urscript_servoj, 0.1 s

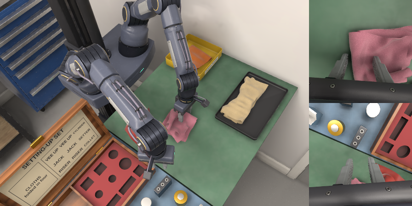R joints -8 48 -32 51 4 81 46, 609 -323 182, 0 0 -100, -87 -50 0, 30. L joints -29 58 -8 82 -8 46 31, 508 -32 16, 0 -11 -99, 0 -99 11, 49. Torso joints 525. Camera 889 -548 1091, -41 38 -83, 78 62 -10
servoj([-0.1454, 0.8310, -0.5644, 0.8835, 0.0648, 1.4217, 0.7996]) # right
rq_move(186) # right
servoj([-0.5055, 1.0162, -0.1332, 1.4302, -0.1464, 0.7998, 0.5335]) # left
rq_move(141) # left
set_torso([0.525])

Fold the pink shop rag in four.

servoj([-0.1453, 0.8314, -0.5644, 0.8822, 0.0648, 1.4228, 0.7997]) # right
servoj([-0.5128, 1.0267, -0.1430, 1.4202, -0.1531, 0.8118, 0.5407]) # left
rq_move(138) # left
